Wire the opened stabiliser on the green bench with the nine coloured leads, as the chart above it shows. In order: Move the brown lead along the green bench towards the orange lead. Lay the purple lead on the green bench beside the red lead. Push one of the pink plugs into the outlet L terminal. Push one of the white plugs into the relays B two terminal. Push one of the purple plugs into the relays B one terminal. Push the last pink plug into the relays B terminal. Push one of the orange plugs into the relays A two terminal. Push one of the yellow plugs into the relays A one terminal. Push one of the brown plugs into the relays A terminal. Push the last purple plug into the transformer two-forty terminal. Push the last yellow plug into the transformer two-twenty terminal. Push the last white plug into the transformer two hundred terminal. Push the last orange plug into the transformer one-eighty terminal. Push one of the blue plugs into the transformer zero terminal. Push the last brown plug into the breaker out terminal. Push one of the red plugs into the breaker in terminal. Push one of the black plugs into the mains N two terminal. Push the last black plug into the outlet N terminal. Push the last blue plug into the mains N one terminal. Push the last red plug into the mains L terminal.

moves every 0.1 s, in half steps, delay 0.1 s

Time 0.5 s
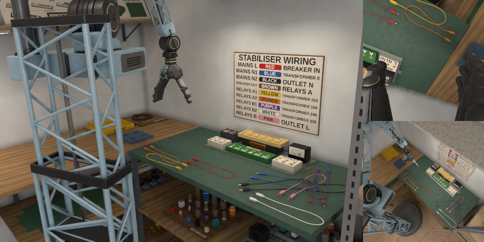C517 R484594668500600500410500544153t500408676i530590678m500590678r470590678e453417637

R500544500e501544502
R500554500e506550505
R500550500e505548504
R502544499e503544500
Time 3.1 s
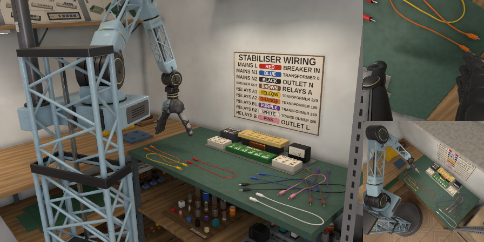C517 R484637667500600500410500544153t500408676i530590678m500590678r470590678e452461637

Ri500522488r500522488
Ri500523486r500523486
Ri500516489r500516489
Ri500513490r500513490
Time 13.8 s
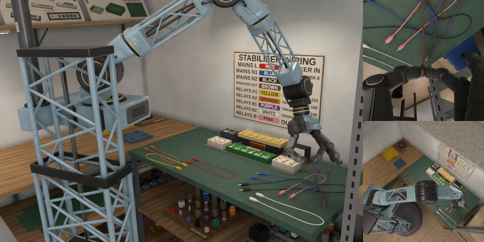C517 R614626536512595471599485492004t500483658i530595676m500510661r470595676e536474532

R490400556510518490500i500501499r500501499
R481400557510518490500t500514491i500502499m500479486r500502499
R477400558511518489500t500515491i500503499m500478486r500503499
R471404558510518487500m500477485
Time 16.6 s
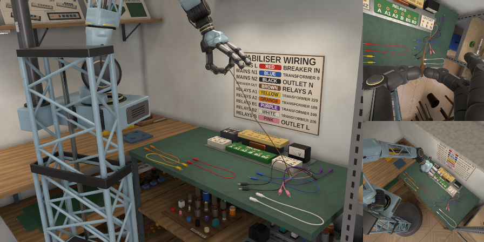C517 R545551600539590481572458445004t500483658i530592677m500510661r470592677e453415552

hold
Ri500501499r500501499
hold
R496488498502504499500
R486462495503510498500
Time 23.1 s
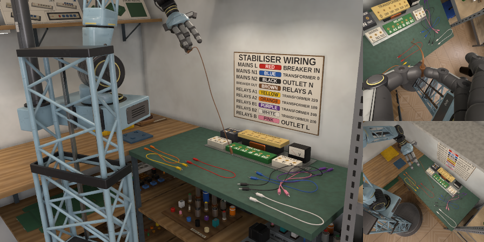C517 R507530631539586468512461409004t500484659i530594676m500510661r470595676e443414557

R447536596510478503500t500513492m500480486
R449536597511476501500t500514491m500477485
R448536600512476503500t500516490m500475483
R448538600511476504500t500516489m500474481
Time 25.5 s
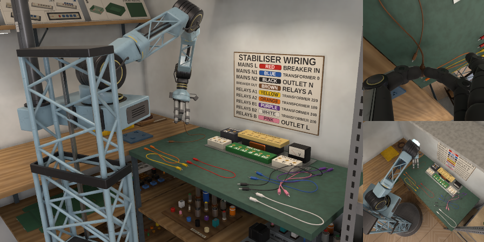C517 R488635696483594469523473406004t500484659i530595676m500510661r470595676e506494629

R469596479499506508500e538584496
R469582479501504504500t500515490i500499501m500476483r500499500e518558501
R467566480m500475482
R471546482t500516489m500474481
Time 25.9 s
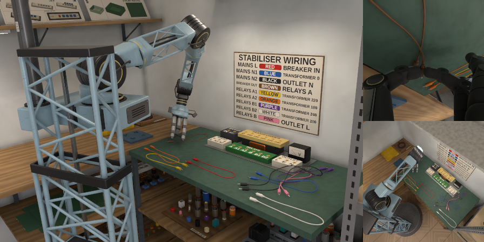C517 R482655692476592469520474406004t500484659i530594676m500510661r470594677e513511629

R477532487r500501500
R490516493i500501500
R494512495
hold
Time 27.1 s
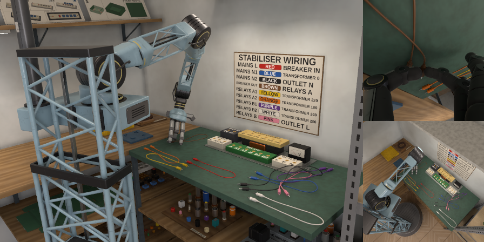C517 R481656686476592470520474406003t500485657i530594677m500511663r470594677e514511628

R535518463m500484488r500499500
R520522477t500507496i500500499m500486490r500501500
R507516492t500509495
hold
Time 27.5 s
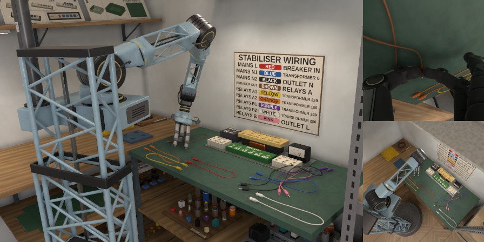C517 R487660680476592470520474406003t500482660i530592677m500509660r470593677e519511623

R500502500
Rt500509494i500501500m500488492r500501499
R500500500
Rt500507496m500491495
Rt500502498m500497498r500500501
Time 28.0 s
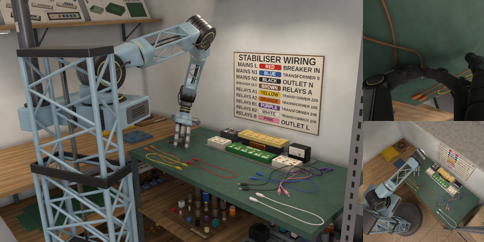C517 R487660680476592469520474406003t500482660i530594676m500509660r470594676e519512623

Rt500499500i500499500m500501500
Rr500499501
Rt500498500m500501500
Rm500502500
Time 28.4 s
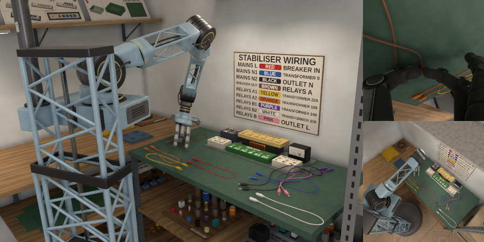C517 R487660680476592469520474406004t500482660i530593676m500510660r470594677e519512623

Rt500496500i500504498m500504500r500504498
Rt500495499i500513494m500508500r500513493
Rt500493499i500517491m500511500r500517491
Rt500494499i500520488m500510500r500517490
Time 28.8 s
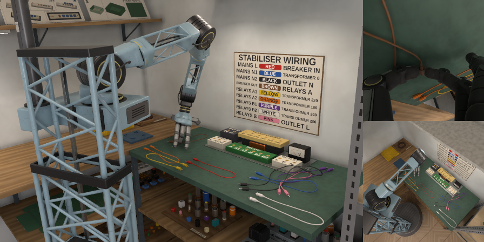C517 R487660680476592469520474406012t500479659i530597675m500514660r470598675e519512623

Rt500497499i500515490m500506500r500515490
Rt500500499i500511492r500511492
Ri500508494r500509493
Ri500506495r500506495
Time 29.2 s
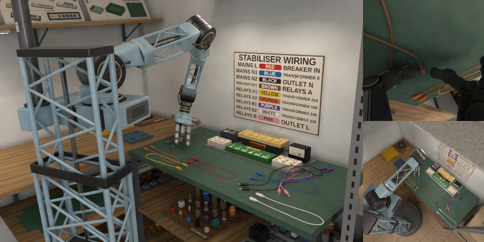C517 R487660680476592469520474406026t500474658i530618662m500523660r470618663e519512623

Ri500505496r500505496
hold
hold
hold
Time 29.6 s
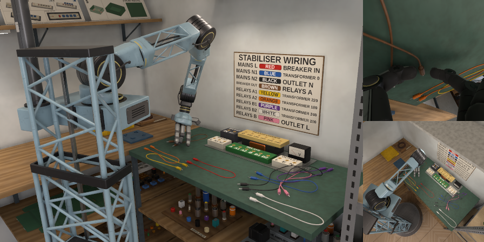C517 R487660680476592469520474406025t500475658i530624657m500523660r470624658e519512623

R499496496
R496476472
R499454446502500499500
R526440419505500494500e515410443
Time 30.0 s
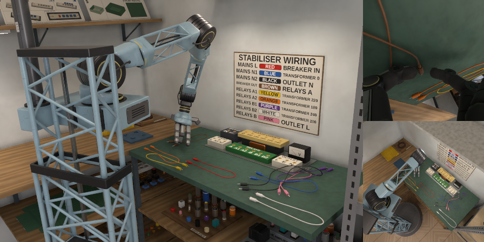C517 R487659678476592469520474406025t500475658i530625657m500523660r470624657e519510622

R559440407505500491500e517400427
R585444404507500490500e521410416
R599452406507500490500e522422410
R609458412507502490500e520434411
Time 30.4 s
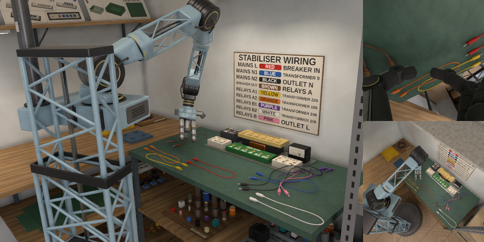C517 R498647660482595474519477404025t500475658i530625657m500523660r470624657e523490608

R612464416505502491500e519444413
R613468418504500489500
R614472422504500489500
R615474427505502491500
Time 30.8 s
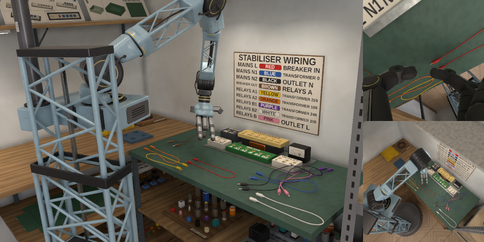C517 R524638641489597480517482403025t500475658i530625657m500523660r470624657e528476585

R618476427505502491500
R621480427504502489500
R622482429504502489500
R623484431505502491500e513494435
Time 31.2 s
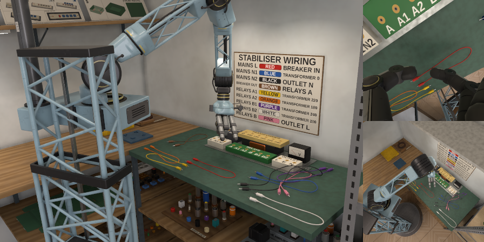C517 R546634628495598484515484402025t500475658i530625657m500523660r470624657e531473572

R625486429505502491500
R624490432504502489500
R624492435504502489500
R624496438504502489500
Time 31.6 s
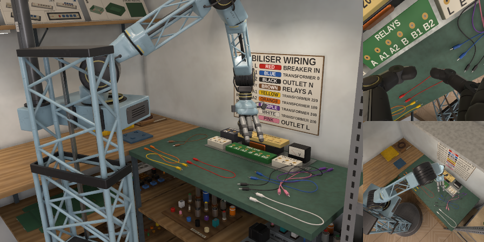C517 R573631614501599487512487402025t500475658i530625657m500523660r470624657e535474559

R622498439506502488500
R625502442506502488500
R627508443506502488500e522540460
R631514445506502488500e523548465
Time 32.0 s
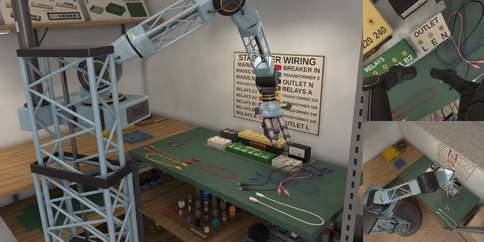C517 R599631601507599491510490401025t500475658i530625657m500523660r470624657e539480547

R631520447506502488500
R629530451506502488500
R627542458504502489500
R611554473503502490500
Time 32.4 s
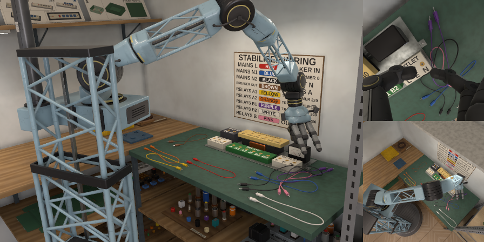C517 R627635590514599495508494401025t500475658i530625657m500523660r470624657e546493539

R590562486
R561562501
R537554509
R517532512
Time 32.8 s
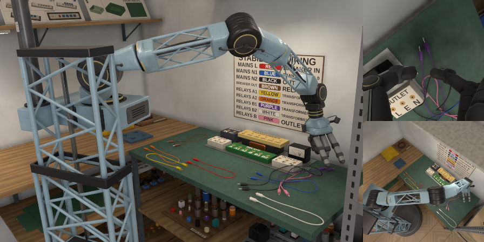C517 R646646586516599496507495400025t500475658i530625657m500523660r470624657e552515539

hold
R500500503
R498500501
hold
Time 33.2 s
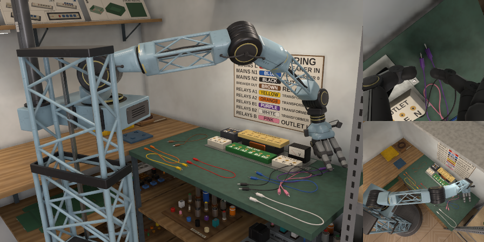C517 R649651587517598496507495400025t500475658i530625657m500523660r470624657e552519541

hold
R498498501
R500498503
hold
hold
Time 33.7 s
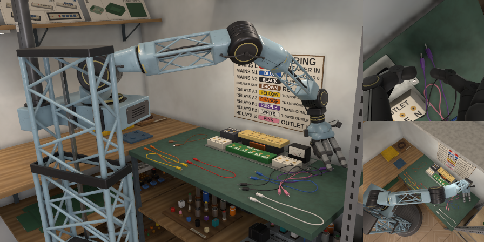C517 R649651587518598496507495400025t500475658i530625657m500523660r470624657e552519542

hold
R498512497500506510500
R496524495500514520500
R495534496501516524500
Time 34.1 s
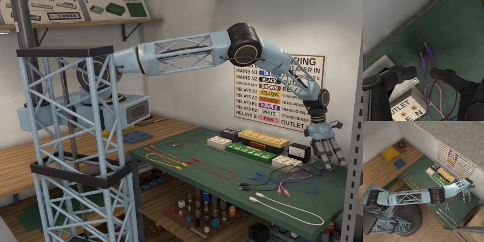C517 R648652587513599495504495400025t500475658i530625657m500523660r470624657e553521542

R496532498500516523500
R494530499500510513500
R497528500
R500522497500500500500
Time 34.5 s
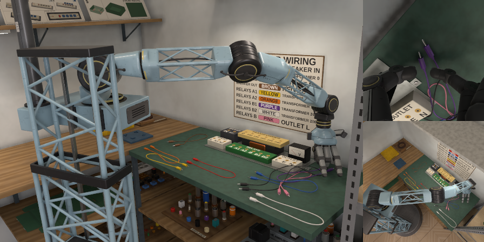C517 R647659587500600495496495400025t500475658i530625657m500523660r470624657e554536546

R500514500
R504508502
R510502503
R510502503
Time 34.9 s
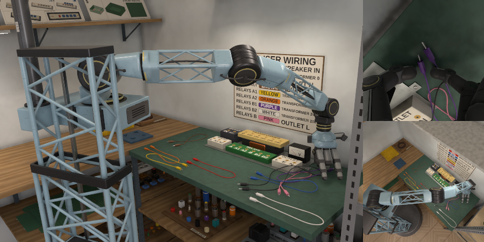C517 R648661586500600495496495400025t500475658i530625657m500523660r470624657e554539547

R508502504
R505502504
R504500502
hold
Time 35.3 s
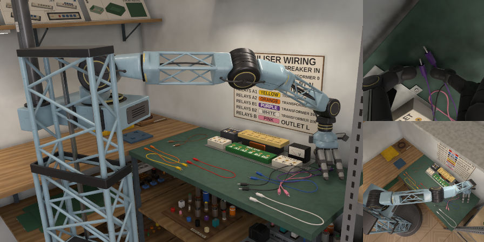C517 R649662587500600495496495400025t500475658i530625657m500523660r470624657e553543549

hold
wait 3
R500500497
hold
hold
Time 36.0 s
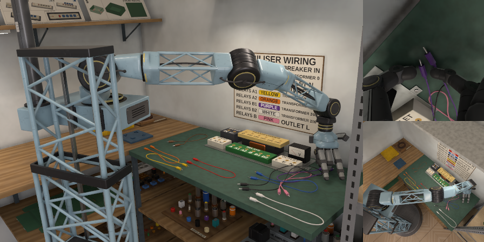C517 R649662587500600495496495400025t500475658i530625657m500523660r470624657e553543549

hold
hold
R500502500
hold
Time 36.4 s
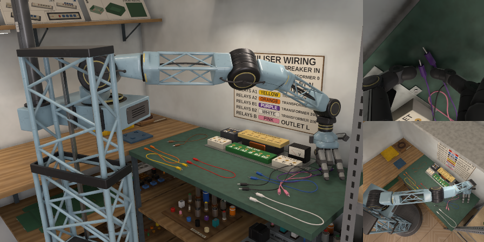C517 R650662587500600495496495400025t500475658i530625657m500523660r470624657e553543549

hold
hold
Rt500502500m500498500
Rt500505500m500495500
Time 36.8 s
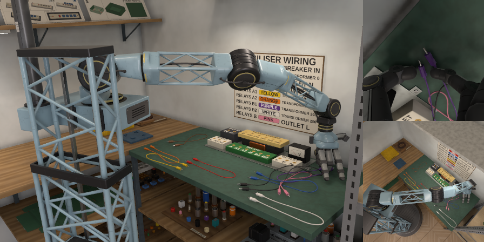C517 R650662587500600495496495400025t500475658i530625657m500523660r470624657e553543549

hold
Rt500504500m500495500
Rt500503500m500495500
Rt500503500m500495500
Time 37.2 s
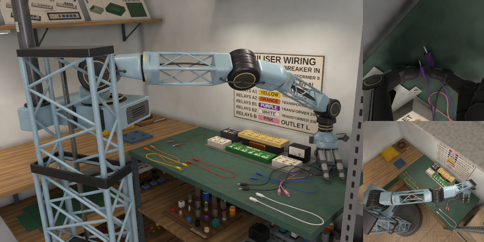C517 R650662587500600495496495400015t500479658i530625657m500517660r470624657e553543549

Rt500503500m500495500
Rt500504500m500495500
Rt500504500m500495500
Rt500502499i500499501m500496498
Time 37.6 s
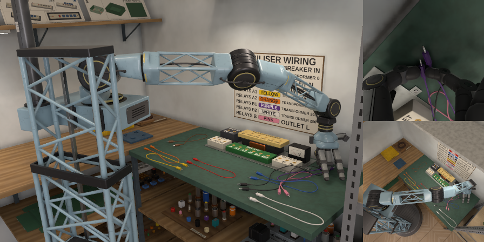C517 R650662587500600495496495400007t500482658i530625657m500513660r470624657e553543549

Rt500508495i500494505m500486492r500496503
Rt500513492i500493506m500480487r500493506
Rt500512493i500492506r500493506
R498494501i500492506r500492506
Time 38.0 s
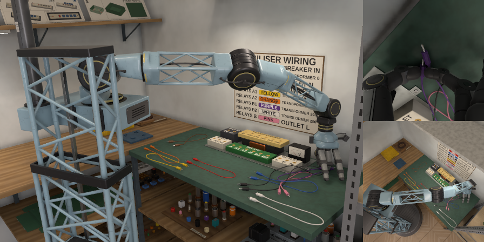C517 R650662587500600495496495400004t500483658i530618662m500511659r470619662e553543549

R498486501t500513492i500492506m500480487r500492506
R500470500t500514492i500492505m500479487r500492506
R502456499i500492505m500478486r500492505e502460499
R500446500t500514491i500492505r500493504e500452497
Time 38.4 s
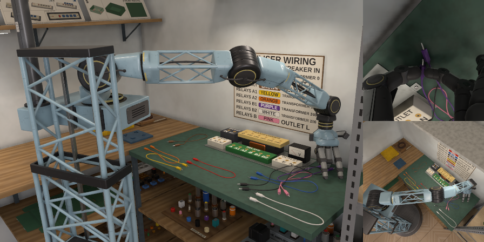C517 R650657587500600495496495400004t500484658i530608669m500511660r470609669e554538548

R498448501t500515491i500492504m500477485r500495503
R499468498t500515490i500492504m500476484r500494503
Rt500516490i500492504m500476483r500493503
hold
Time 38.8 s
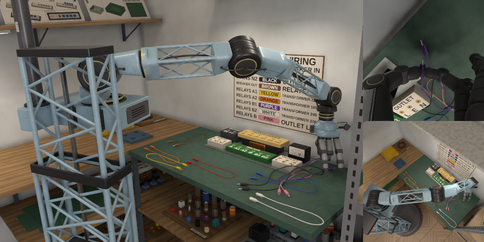C517 R650650587500600495496495400004t500484658i530600673m500511660r470603673e553532547

Ri500496502r500494503
hold
R496486498
R492460493
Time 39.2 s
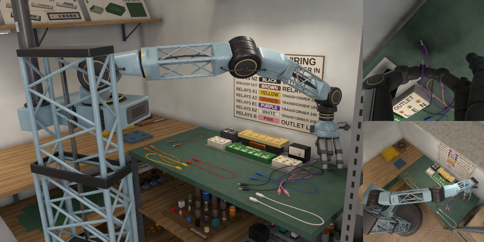C517 R649650587500600495496495400004t500484658i530596676m500511660r470596676e553532547

R486430488
R481408482497498500500
R474398479496496498500
R471394479495492496500
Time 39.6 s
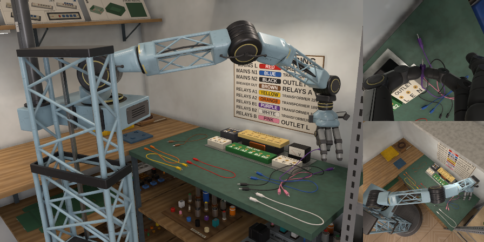C517 R646635584501600494497494400004t500484658i530595676m500511660r470595676e552519542

R467394477495488496500
R466396478491482495500e466392478
R463398478490480493500e458388482
R459398479491478492500e453388481
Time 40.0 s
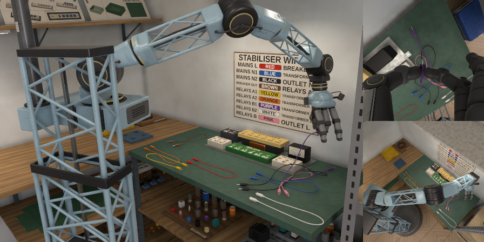C517 R640613579507599489507489401004t500484658i530595676m500511660r470595676e546496535

R455400474491476492500
R452402477490476490500
R446404479490476490500
R440404481491474489500
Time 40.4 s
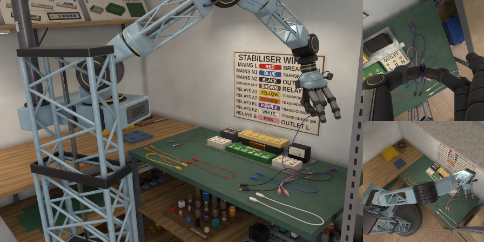C517 R631593574517597485522481404004t500484658i530595676m500511660r470595676e535472531

R436406479491474489500
R433410481491474489500
R429416486493474488500
R424420490493474488500
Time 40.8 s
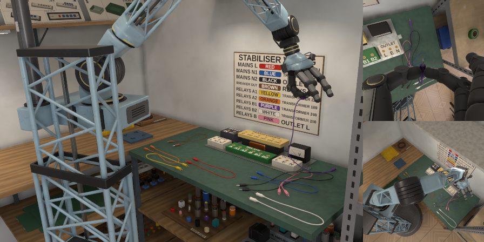C517 R618574570530594483538472412004t500484658i530595676m500511660r470595676e518451526

R420426494494474489500
R418432498494474489500
R416438502496474488500
R412444504497476490500
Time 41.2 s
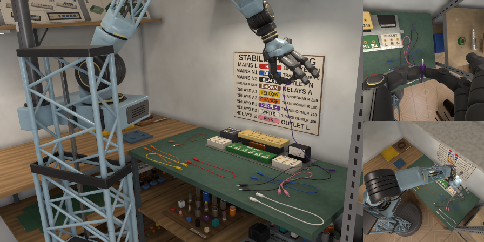C517 R599557569544589487552463423004t500484658i530595676m500511660r470595676e489429525

R410450508497478490500
R410456514498482491500
R409460519498486494500
R408466525499490498500
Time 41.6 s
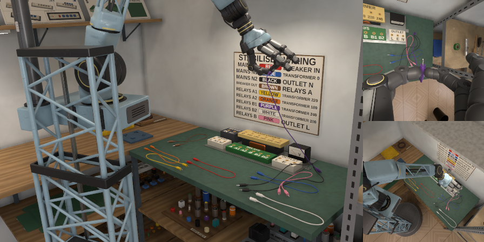C517 R582548571551586492559458431004t500484658i530595676m500511660r470595676e470420529

R409472529500494500500
R413476531
R420482531
R435488527
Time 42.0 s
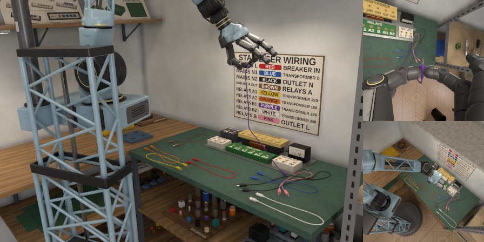C517 R563542576553585494561457433004t500484658i530595676m500511660r470595676e447413540

R456494518
R480496510
hold
hold
